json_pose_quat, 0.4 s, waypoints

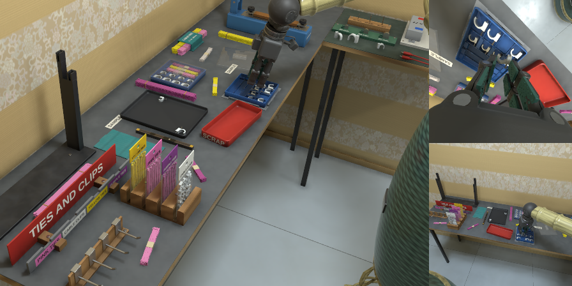R 613 -386 80, 20 0 -98, -27 96 -6, 26. Base. Camera 343 949 841, 22 -77 -60, -94 -33 8
{"arm": {"position": [0.613, -0.386, 0.080], "rotation": [0.101, -0.137, 0.985, -0.014], "gripper": 0.026}, "base": [0.000, 0.000, 0.000]}

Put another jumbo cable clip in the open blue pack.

{"arm": {"position": [0.599, -0.399, 0.054], "rotation": [0.131, 0.028, 0.991, -0.007], "gripper": 0.020}}
